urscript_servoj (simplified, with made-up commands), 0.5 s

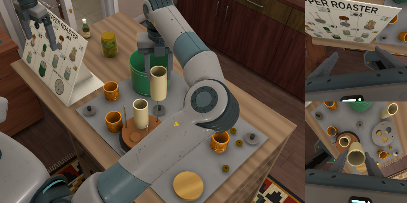R joints 130 31 -106 91 -57 95 21, 583 -167 340, 1 0 -100, 59 -81 1, 56. L joints -28 136 37 101 129 -83 34, 542 359 298, 0 0 -100, 0 -100 0, 128. Torso joints 652. Base. Camera -57 -558 1056, 56 36 -75, 54 -84 -1
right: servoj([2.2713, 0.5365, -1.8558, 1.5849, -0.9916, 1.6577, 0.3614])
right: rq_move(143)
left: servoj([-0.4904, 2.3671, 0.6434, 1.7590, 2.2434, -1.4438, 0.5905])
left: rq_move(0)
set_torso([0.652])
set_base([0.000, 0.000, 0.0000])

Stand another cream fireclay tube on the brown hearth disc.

right: servoj([2.1948, 0.6521, -1.9194, 1.9274, -1.1004, 1.4616, 0.5446])
right: rq_move(154)
left: servoj([-0.4921, 2.3672, 0.6427, 1.7597, 2.2416, -1.4416, 0.5910])
set_torso([0.653])
set_base([0.000, 0.000, 0.0004])
